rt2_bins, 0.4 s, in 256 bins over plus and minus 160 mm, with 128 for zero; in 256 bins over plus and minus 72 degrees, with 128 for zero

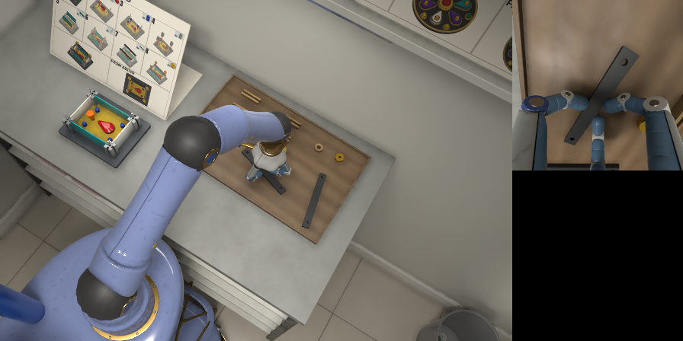R 558 -80 854, 0 0 -100, 96 -30 0, 23, tips 0 -23 131, 15 9 130, -15 9 130. Base. Camera 39 -266 2079, 38 15 -91, 53 -85 7

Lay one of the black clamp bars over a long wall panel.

0 128 128 145 128 128 128 246 128 130 128 126 127 128 129 127 128 128 128 128
